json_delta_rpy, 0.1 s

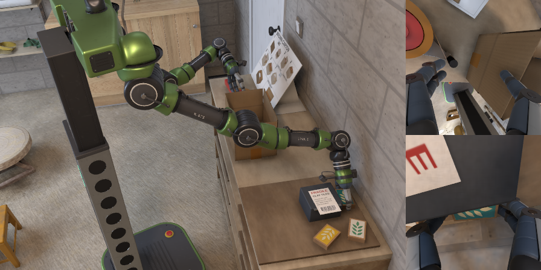R 686 -527 31, 16 -8 -98, 45 90 0, 80, tips 0 -48 145, 12 49 147, -12 49 147. L 642 181 149, 7 -48 -88, -8 -88 47, 99, tips 0 59 145, 12 -58 146, -12 -58 147. Base. Camera -179 -1281 1193, 30 73 -61, 90 -44 -8

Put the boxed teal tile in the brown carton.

{"right": {"position": {"x": 0.3, "y": 0.1, "z": 6.0}, "grip": 0.51, "thumb": {"thumb_x": 0.0, "thumb_y": 1.3, "thumb_z": 0.0}, "index": {"index_x": 0.0, "index_y": -1.5, "index_z": 0.0}, "middle": {"middle_x": 0.0, "middle_y": -1.6, "middle_z": 0.0}}}
